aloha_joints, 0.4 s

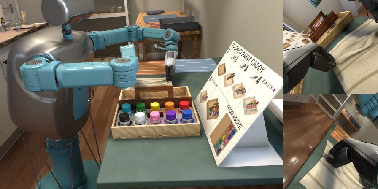R joints 105 -8 -91 97 79 -52 14, 354 211 20, 0 2 -100, -7 100 2, 0, tips 16 44 121, 20 59 125, 5 56 124. L joints 104 56 -86 93 118 -67 -54, 553 220 35, 0 -2 -100, -8 100 -2, 0, tips 18 -43 123, 23 -55 126, 4 -51 123. Torso joints 137. Base. Camera 653 -979 518, -19 89 -42, 98 17 -7
[1.823, 0.973, -1.509, 1.621, 2.066, -1.170, -0.951, 0.00, 0.018, -0.043, 0.123, 0.023, -0.055, 0.126, 0.004, -0.051, 0.123, 1.827, -0.133, -1.591, 1.701, 1.373, -0.913, 0.242, 0.00, 0.016, 0.044, 0.121, 0.020, 0.059, 0.125, 0.005, 0.056, 0.124, 0.137, 0.000, 0.000, 0.000]

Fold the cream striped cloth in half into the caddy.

[1.901, 0.963, -1.462, 1.605, 2.095, -1.266, -0.895, 0.00, 0.019, -0.067, 0.112, 0.019, -0.035, 0.116, 0.004, -0.047, 0.121, 1.923, -0.134, -1.500, 1.694, 1.497, -0.993, 0.215, 0.00, 0.018, 0.061, 0.113, 0.020, 0.042, 0.118, 0.005, 0.049, 0.121, 0.136, 0.000, 0.000, 0.000]
